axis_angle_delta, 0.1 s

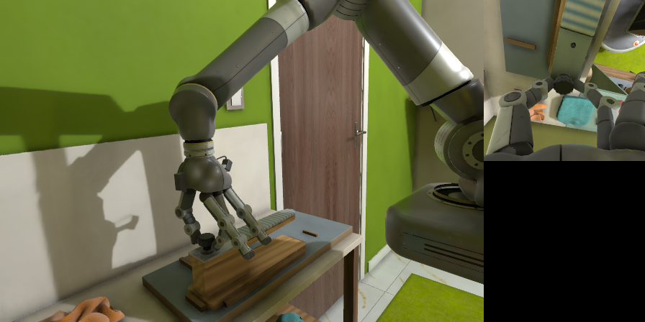R 416 398 162, 0 0 -100, -96 -26 0, 34, tips 0 -31 176, 30 124 157, 0 26 178, -30 125 157. Camera -69 685 426, 76 -62 -18, -64 -77 -6

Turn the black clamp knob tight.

position: 0.0 -0.1 0.0; rotation: 0.01 0.03 -1.00 10.5; gripper: 1.7; thumb: 0.0 1.2 -0.4; index: 0.0 -0.3 0.3; middle: 0.0 -1.5 -0.6; ring: 0.0 -0.5 0.4
